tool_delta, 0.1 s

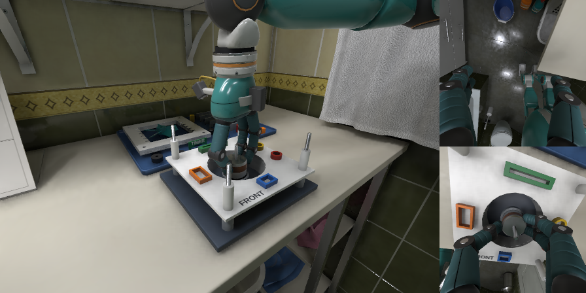R 28 177 307, 5 100 7, 59 -8 80, 31, tips 0 -24 145, 12 25 146, -12 24 146. L -390 1 -86, 0 100 0, 70 0 72, 126, tips 0 75 145, 12 -74 147, -12 -74 147. Base. Head -46 26. Camera 969, 0 44 90, 100 0 0

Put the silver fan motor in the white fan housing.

R500500506500500500485t500521492i500484495m500485495 L500500500 B500500500
